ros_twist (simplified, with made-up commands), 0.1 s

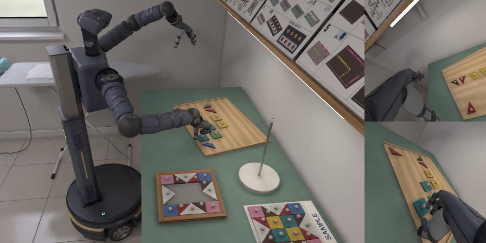R 424 -458 864, 3 2 -100, 89 45 4, 13, tips 17 27 107, 17 67 108, 7 43 74, -10 40 66, -21 39 60. L 538 -91 1218, 0 0 -100, -100 0 0, 96, tips 15 12 123, 21 -106 124, 4 -106 125, -13 -107 122, -28 -104 102. Base. Camera -251 -1422 1740, 42 72 -56, 87 -49 2

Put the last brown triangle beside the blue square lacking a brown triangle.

right_twist: {linear: {x: 0.146, y: 0.178, z: 0.003}, angular: {x: 0.00, y: 0.02, z: 0.09}}
right_gripper: {position: 0.013}
right_thumb: {thumb_x: 0.000, thumb_y: 0.000, thumb_z: 0.000}
right_index: {index_x: 0.000, index_y: 0.000, index_z: 0.000}
right_middle: {middle_x: 0.000, middle_y: 0.000, middle_z: 0.000}
right_ring: {ring_x: 0.000, ring_y: 0.000, ring_z: 0.000}
right_little: {little_x: 0.000, little_y: 0.000, little_z: 0.000}
left_twist: {linear: {x: 0.000, y: 0.000, z: 0.000}, angular: {x: 0.00, y: 0.00, z: 0.00}}
left_gripper: {position: 0.096}
left_thumb: {thumb_x: 0.000, thumb_y: 0.000, thumb_z: 0.000}
left_index: {index_x: 0.000, index_y: 0.000, index_z: 0.000}
left_middle: {middle_x: 0.000, middle_y: 0.000, middle_z: 0.000}
left_ring: {ring_x: 0.000, ring_y: 0.000, ring_z: 0.000}
left_little: {little_x: 0.000, little_y: 0.000, little_z: 0.000}
cmd_vel: {linear: {x: 0.000, y: 0.000}, angular: {z: 0.00}}
